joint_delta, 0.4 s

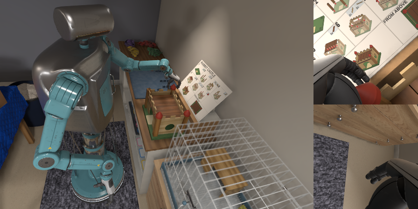R joints -22 22 -16 94 -15 -75 53, 156 -361 732, -53 -18 -83, 74 -57 -35, 96, tips 15 -12 123, 21 106 124, 4 106 125. L joints 31 37 -18 93 23 -76 32, 553 367 1029, 4 -1 -100, -96 -27 -4, 61, tips 16 -7 124, 21 -82 125, 4 -82 125. Torso joints 450. Base. Camera 320 -733 1774, 9 75 -65, 99 1 15

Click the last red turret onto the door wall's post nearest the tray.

Rt500500500m500500500 L545516514539530423493494t500495501i500500500m500500500 B500500500
